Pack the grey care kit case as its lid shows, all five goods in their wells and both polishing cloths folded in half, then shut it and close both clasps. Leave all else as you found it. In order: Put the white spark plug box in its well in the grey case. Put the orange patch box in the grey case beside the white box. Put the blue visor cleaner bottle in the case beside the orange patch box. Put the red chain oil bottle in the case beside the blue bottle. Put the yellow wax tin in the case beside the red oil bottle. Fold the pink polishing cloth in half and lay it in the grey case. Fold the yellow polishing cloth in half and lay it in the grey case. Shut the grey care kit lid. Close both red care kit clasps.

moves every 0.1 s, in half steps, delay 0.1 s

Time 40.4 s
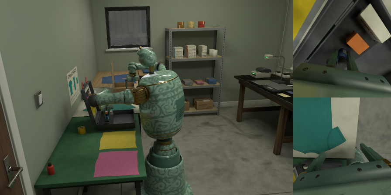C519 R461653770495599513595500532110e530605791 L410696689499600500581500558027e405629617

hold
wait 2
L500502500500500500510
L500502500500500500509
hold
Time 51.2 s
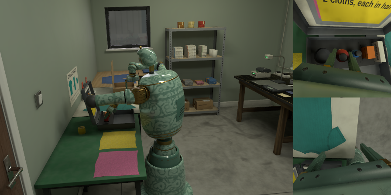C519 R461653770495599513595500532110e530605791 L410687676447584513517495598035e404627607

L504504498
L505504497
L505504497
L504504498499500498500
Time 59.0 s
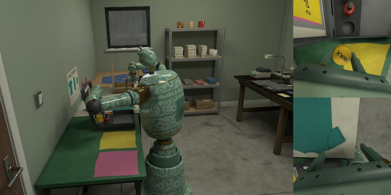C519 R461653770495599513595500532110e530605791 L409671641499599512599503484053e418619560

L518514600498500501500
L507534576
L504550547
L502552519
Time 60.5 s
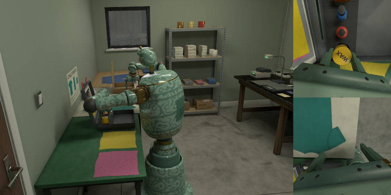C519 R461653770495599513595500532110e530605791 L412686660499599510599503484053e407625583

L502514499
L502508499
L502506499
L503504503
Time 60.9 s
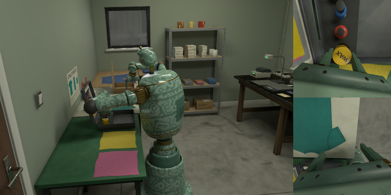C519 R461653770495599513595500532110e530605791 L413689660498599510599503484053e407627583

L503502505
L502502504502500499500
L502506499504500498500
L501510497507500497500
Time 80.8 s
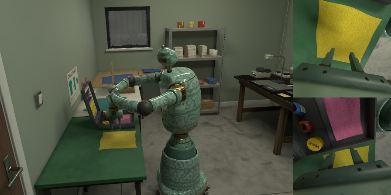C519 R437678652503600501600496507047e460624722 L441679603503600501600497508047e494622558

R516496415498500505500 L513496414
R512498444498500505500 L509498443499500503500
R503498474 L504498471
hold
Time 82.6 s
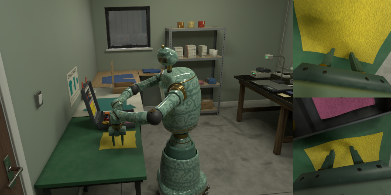C519 R440700635500600500600500506047e468636701 L446701586500600500600500506047e507633549

L500506500
hold
hold
hold
R500508500500500500494 L500508500500500500494
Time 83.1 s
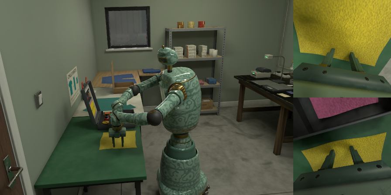C519 R440702635500600500600500506047e468637701 L446703586500600500600500506047e507634549

R500508500500500500490 L500508500500500500490
R500508500500500500490 L500508500500500500490
R498508501500500500490 L500506500500500500490
R498508501500500500492 L500508500500500500490
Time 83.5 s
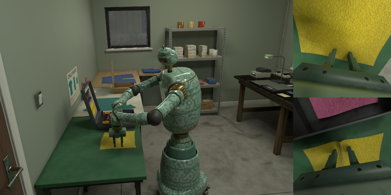C519 R441702635499600500600501506032e468637701 L446703586500600500600500506036e507634549

R498508501500500500490 L500508500500500500490
L500508500500500500490
R498508501500502500491 L500506500500500500491
hold
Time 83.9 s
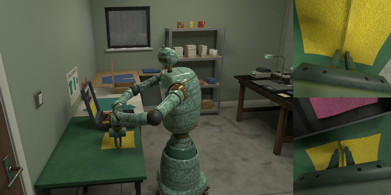C519 R441702635499600500600501507019e468637701 L446703586500600500600500506018e507634549

R496508502500500500495 L502508499499500498495
R496508502500500500495 L502508499501500497495
L502506499
hold
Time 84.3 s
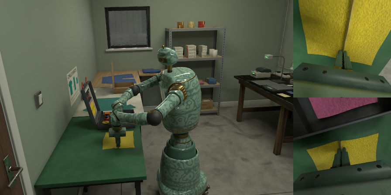C519 R441702635500600500600500506002e468637701 L446703586500600500600500506003e507634549

hold
R496486502 L502486499
R496462502 L502462499
R500428500 L500426500
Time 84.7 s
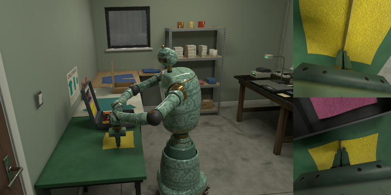C519 R440700635500600500600500506002e468637701 L446701586501600500600499506003e507634549

R503404503 L503402501
R502392504 L503392501
R499392503 L503390501
R501394502 L501392502
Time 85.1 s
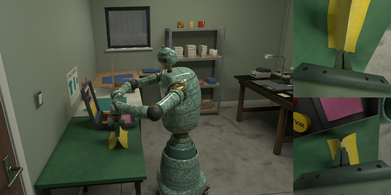C519 R440680635499600500600501506002e465626703 L446681586500600500600500506003e507626547

R503396512 L502394510
R509410538e487450539 L509408538
R512430569e479466574 L514428568
R516460601502498499500e475484604 L519458599
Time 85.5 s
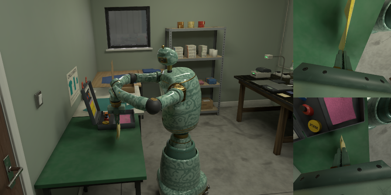C519 R441660640499600500600501506002e463612707 L447660592500600501600500506003e506615548

R520486619 L522484618
R523500626501498497500 L525498625500498500500
R524502628 L525500625
R524504628 L526500627
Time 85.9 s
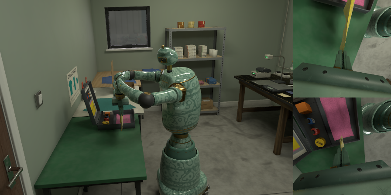C519 R445656664499600499600501507002e459611732 L452657616500600500600500507003e496609556

R524504628 L526502627500498500500
R524502628502498499500e530508618 L526502627
R524502628 L526500627
R523504621503498497500 L523500621
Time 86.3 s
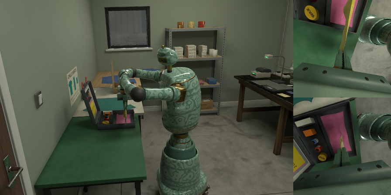C519 R450656691499600499600501508002e463612759 L457657642500600499600500508003e484605573

R522502613 L522500613
R516502587 L519500588502498499500
R513500560 L515500561
R507500530 L507502530
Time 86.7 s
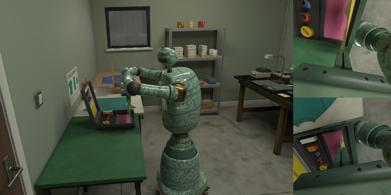C519 R454657712500600499600500509002e474612779 L461657664501600499600500509003e476601592

L502500508
L500500500
hold
hold
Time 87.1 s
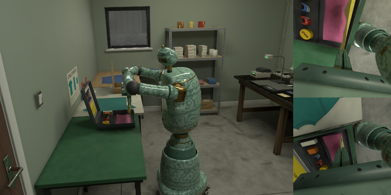C519 R455657714500600500600500509002e477612783 L461657666501600500600499509003e475601595

hold
hold
L502500499
hold
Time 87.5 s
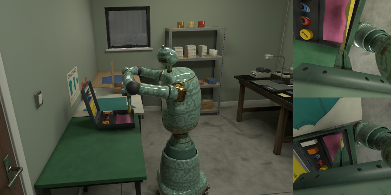C519 R455657715500600500600500509002e477612783 L461657666501600500600499509003e475601595

hold
L502500499
hold
hold
hold
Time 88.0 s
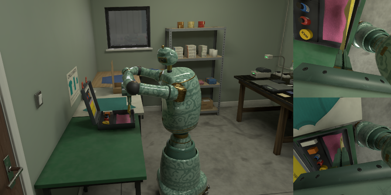C519 R455657715500600500600500509002e476612782 L462657666501600500600499509003e475601595

R503518501 L502518499
R505540502 L504540498498500501500
R505558502500498500500 L504560498
R504570500 L504570500
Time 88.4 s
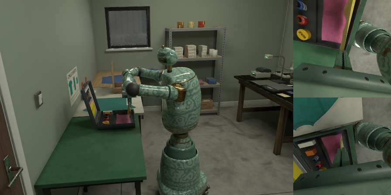C519 R455662715500600500600500509002e477615783 L462663666500600500600500509003e475604595

R498572501 L497572499
R489572501499500498500 L488572497501500497500
R468560497499500494500 L469562495502498495500
R451552494502500490500 L451552494500500491500
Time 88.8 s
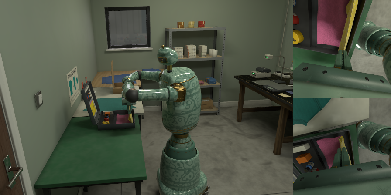C519 R454676715501600500600499510002e477622783 L461677666501600500600499509003e473614595

R442546494502500490500 L441546492499500489500
R442544494500500491500 L442544494501500488500
R449542495500500491500 L449542495503500492500
R454538495501500493500 L453538493501500493500
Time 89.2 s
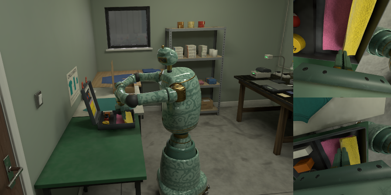C519 R442688713510599501599490510002e472627777 L448689665510599500599490509003e473624598

R455536494501500493500 L455536494499500494500
R456536496500500496500 L456534496500500496500
R459532497500500496500 L461532496502500495500
R468524497500500496500 L467526495
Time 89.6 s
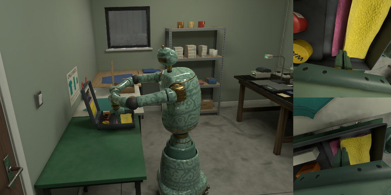C519 R432696713516599501598484509002e468630769 L439697664516599501598484509003e473630604

R481514498 L481514498
L493504499500500500500
hold
hold
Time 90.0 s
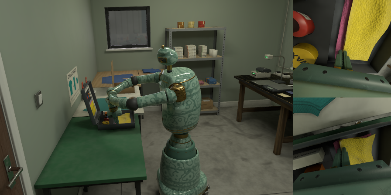C519 R429699712517598501598482510002e467632765 L436699663517598501598483509003e473633608

hold
hold
R500496500500500500512 L500496500500500500511
R497492499500500500517 L497492499500500500517
R493480499501500502500 L493480499499500503500
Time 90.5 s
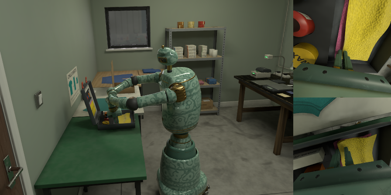C519 R429698712517598501598483509020e467632765 L435699663517598501598483509019e473633608

R491466500501500502505 L491464500499500503504
R493452499499500503500 L491448500
R493442499499498503500 L496440500501498502500
R488422499503494505500 L508432494499490503500
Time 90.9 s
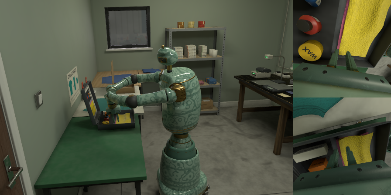C519 R427691712516599501598484510024e466628765 L433691663516599501598484509024e472629608

R482406499506484508507e495448494 L524434485499478503500
R466400498509466515500 L544454471497460503500
R449400495513452523505 L560476459496442506500
R439400493514444526500 L570490452496434506500
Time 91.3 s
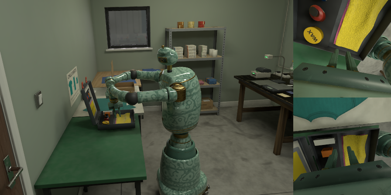C519 R421671712506600508596492527037e465617763 L440680659512599503594488531024e472620599

R438400494514442526506 L572492451498432505500
R438402494514444526500 L570490452497432503500
R439400491513444529505 L570490452495434504500
R438398489513442529500 L570490452495432504500
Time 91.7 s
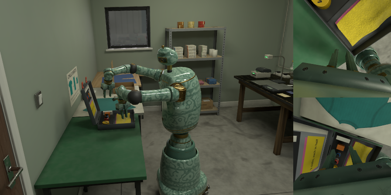C519 R407650710481597516577504563048e464602757 L454678648505600505569493572024e478612582

R440398490515442528506 L570490452496432506500
R438398489515442528500 L570490452496432506500
R437398487513442529505 L570492452496434506500e538468454
R439398487513442529500 L563492455497440503500e535476462
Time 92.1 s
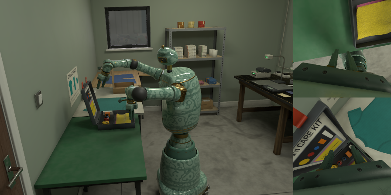C519 R394628708456589512542508590059e467591754 L468675638497600502527498596024e486604570

R442400485513444527504 L553494462497450503500
R449408486512450525500 L540496473498464501500
R457424489510458522500 L527496483498476501500
R467444491506470517500 L514498491498486501500
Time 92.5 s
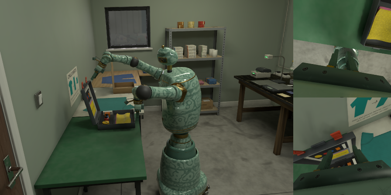C519 R383608705438578500503503600062e468586752 L478674631495600500494500600024e492599563

R480464494503480512500
R490482498
R497494499
hold
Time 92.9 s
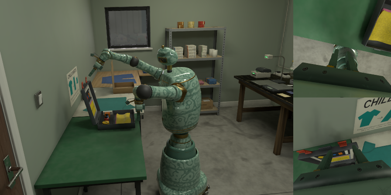C519 R378602704433574494491500600062e468585751 L479674631494600499490501600024e493598563

hold
hold
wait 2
R487510500
R471524500
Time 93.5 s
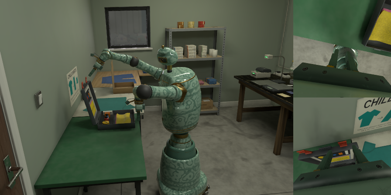C519 R378602704433574494491500600062e468585751 L479674631494600499490501600024e493598563

R461536501
R456540500
R462538498
R472532497
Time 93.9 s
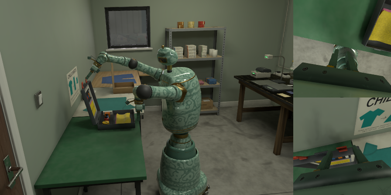C519 R371609704434574494491500600062e465589745 L479674631494600499490501600024e493598563

R484518499
hold
hold
R503498501500500500463
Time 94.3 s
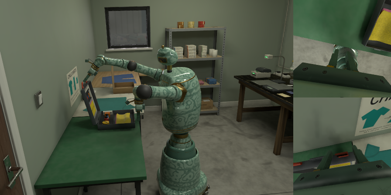C519 R366613704433574494491500600062e464592742 L479674631494600499490501600024e493598563

hold
hold
hold
hold
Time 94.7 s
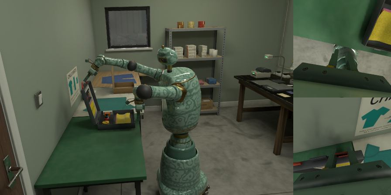C519 R367613704434574494491500600032e464592742 L479674631494600499490501600024e493598563

hold
R521494502502502495500
R544490504502502490500
R576486507502502481500
R601486508503500474500e522474547
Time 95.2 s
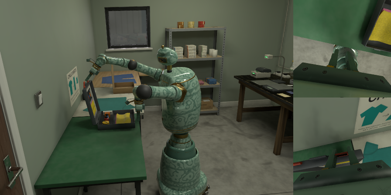C519 R372612704436577495492500600031e465591745 L479674631494600499490501600024e493598563

R612492510504500470500
R615498511505500467500
R617506510505500467500
R617514510505500467500 L502498499
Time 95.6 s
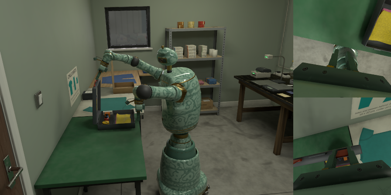C519 R394611706451587496492500600031e470585756 L479674631494600499490501600024e493598563

R614522509505500467500
R612528510505500467500
R611536510506500464500
R610544509506500464500
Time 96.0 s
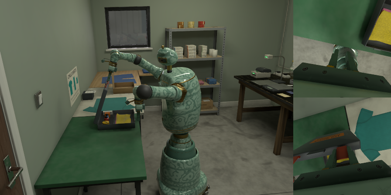C519 R418616708469595497492500600032e475583765 L479674630494600499490501600024e493598562

R605550509506502466500
R601556508505502467500
R595562509505500467500
R590568509505500467500
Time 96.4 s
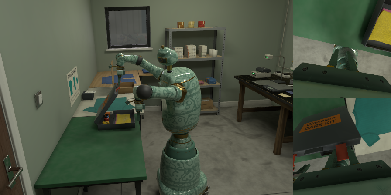C519 R439627710490599498492501600032e478586773 L479674630494600499490501600024e493598562

R585574507505500467500
R579578508505500469500
R570584507503502474500
R562586506502502479500
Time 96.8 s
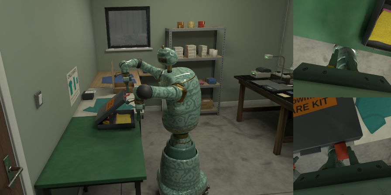C519 R454641711508600501491500600032e477594777 L479674630494600499490501600024e493598562

R554590506502500486500
R547594507
R540598506502500495500
R533598505
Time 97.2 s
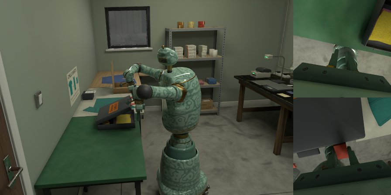C519 R468663712517599502492500600032e476605781 L480674630494600499490501600024e493598562

R523590502500500496500
R516576501
R509560500500500496500
R505550502
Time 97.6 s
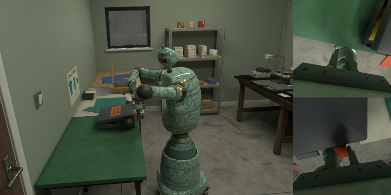C519 R473679713519598502492499600032e476615782 L479674630494600499490501600024e493598562

R503544501
R503538501
R500522500
R498508501499500498532
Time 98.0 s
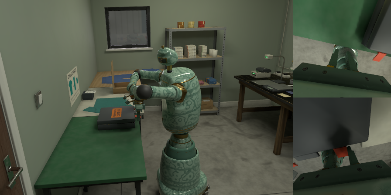C519 R474689713520598502492499600032e475620781 L479674630494600499490501600024e493598562

hold
hold
hold
hold
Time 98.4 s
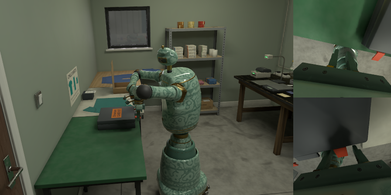C519 R473690713520598502492500600064e475620781 L479674630494600499490501600024e493598563

hold
R502474499 L504498518
R503452501 L504498538
R512446503 L507498567
R521456503500500500460 L510498588
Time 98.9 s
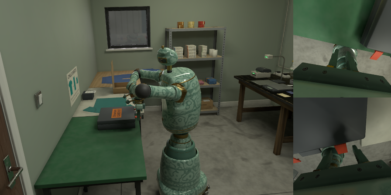C519 R474684713520598502492500600064e476618782 L480674634494600499490501600024e490597566

R517472503500500500460 L511498605
R507490501500500500460 L511500609502500499486
R503498501502500499472 L508512607
L502524594502502499478e468522592
